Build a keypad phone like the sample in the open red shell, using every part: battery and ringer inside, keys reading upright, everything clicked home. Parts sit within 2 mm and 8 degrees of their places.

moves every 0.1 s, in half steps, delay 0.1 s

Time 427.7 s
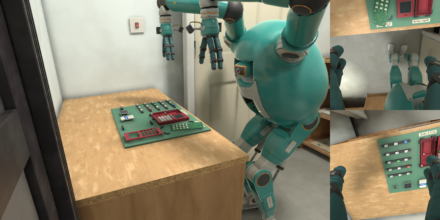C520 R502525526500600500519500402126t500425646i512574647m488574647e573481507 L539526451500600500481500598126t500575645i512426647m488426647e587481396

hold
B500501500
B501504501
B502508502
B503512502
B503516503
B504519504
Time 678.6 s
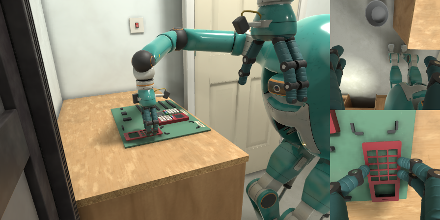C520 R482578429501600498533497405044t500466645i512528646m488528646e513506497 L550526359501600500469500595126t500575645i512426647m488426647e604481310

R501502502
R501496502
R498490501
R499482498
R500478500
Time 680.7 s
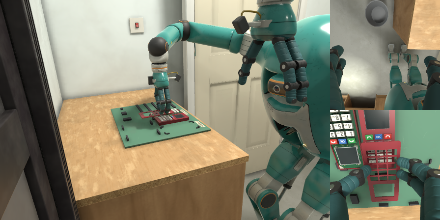C520 R494569458500600497533498405040t500469645i512526646m488526646e523497527 L550526359500600500469500595126t500575645i512426647m488426647e604481310

R533510575
R529512563
R520518542
R511522526
R505522514
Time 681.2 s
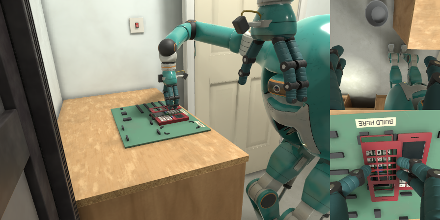C520 R502572476500600498533498405040t500469645i512526646m488526646e534497543 L550526359500600500469500595126t500575645i512426647m488426647e604481310

R501516504
R500508500
hold
hold
R500500500
hold
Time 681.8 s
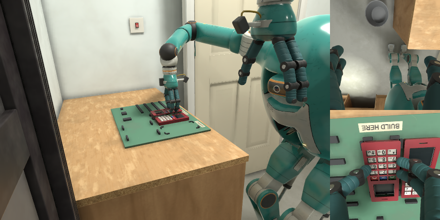C520 R503575478501600498533498405040t500469645i512526646m488526646e534498544 L550526359501600500469500595126t500575645i512426647m488426647e604481310

R500502500
hold
R499504498
R499506498
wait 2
R501504502
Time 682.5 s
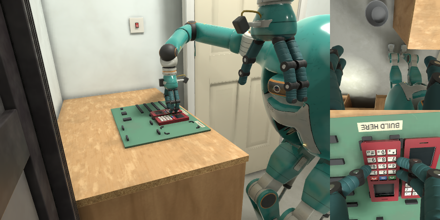C520 R503576478500600498532498405040t500469645i512526646m488526646e534499544 L550526359500600500469500595126t500575645i512426647m488426647e604481310

R501504504
hold
R500502503
R497500500
hold
R499500498
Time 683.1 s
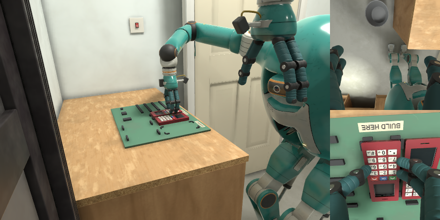C520 R503576478501600498533498405040t500469645i512527646m488527646e534499544 L550526359501600500469500595126t500575645i512426647m488426647e604481310

R500500497
hold
R503500498
R503500500
R502500503
R500500503
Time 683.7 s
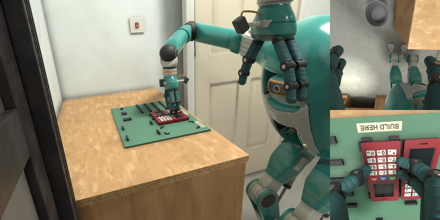C520 R503576478500600498533498405040t500469645i512526646m488526646e534499544 L550526359501600500469500595126t500575645i512426647m488426647e604481310

R498502501e499490496
Re499490496
hold
hold
hold
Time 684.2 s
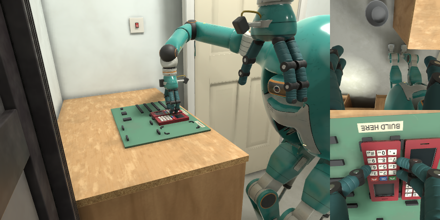C520 R503577478501600498533498405040t500469645i512526646m488526646e534497544 L550526359501600500469500595126t500575645i512426647m488426647e604481310

Rt500505499i500496499m500496499
Rt500501500i500501500m500501500
Rt500498500i500505500m500505500
Rt500497501i500507501m500507501
Rt500496501
Rm500504500
hold
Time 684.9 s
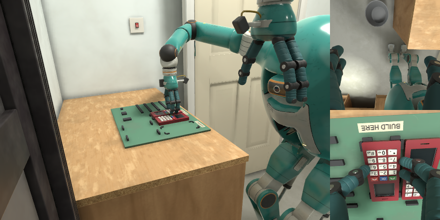C520 R503577478501600498533498405048t500466645i512532647m488532647e534497544 L550526359501600500469500595126t500575645i512426647m488426647e604481310

hold
R500496500
R500492500
R495486493497500500500
R489478484491500497500
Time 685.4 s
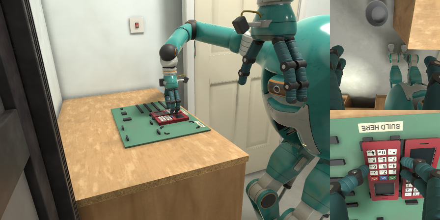C520 R503576478501600498532498405051t500465646i512533647m488534646e534497544 L550526359501600500469500595126t500575645i512426647m488426647e604481310

R482480474485500496500
R473492465481500494500
R474504467483500493500
R483512475488500496500
R491516487
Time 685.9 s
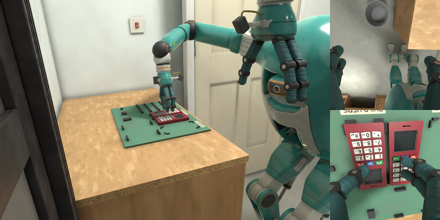C520 R498573470506599485532484407051t500465646i512533647m488534646e532498542 L550526359501600500469500595126t500575645i512426647m488426647e604481310

R498518497497500500500
R500516500
R500522500
R502526499
R502528499
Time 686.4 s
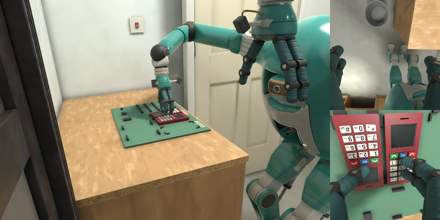C520 R497575469505598482532482407050t500466645i512533647m488534646e531499541 L550526359500600500469500595126t500575645i512426647m488426647e604481310

R502530499
hold
Rt500496503
hold
hold
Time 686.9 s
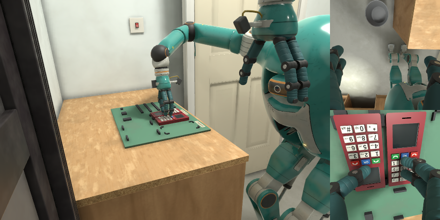C520 R497576469504599484532484407048t500468644i512533647m488534646e531500541 L550526359500600500469500595126t500575645i512426647m488426647e604481310

R503508498t500495503
R503486498t500494503
R508460504496498498500
R516436513501498502500t500499500
R537436525509500503500t500502499
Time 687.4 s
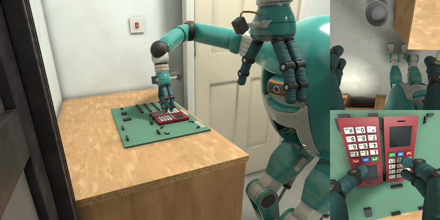C520 R498570469506598483533482407054t500462647i512533647m488534646e532498542 L549526359501600500469500595126t500575645i512426647m488426647e604481310

R552448537515500504500
R557464540515500504500t500502499
R557478540512500504500
R551488535512500504500
R542496529509500503500
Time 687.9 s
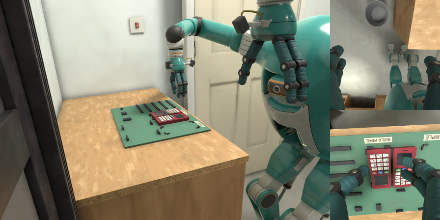C520 R512559480501600495533495406051t500465646i512533647m488534646e542493550 L550526359501600500469500595126t500575645i512426647m488426647e604481310

R529498521506500501500
R520500515
R510500508502500499500
hold
hold
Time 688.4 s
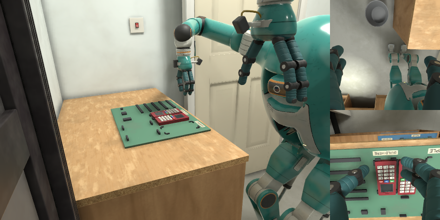C520 R518558484500600499533500406051t500465646i512533647m488534646e547493554 L550526359500600500469500595126t500575645i512426647m488426647e604481310

hold
hold
hold
hold
hold
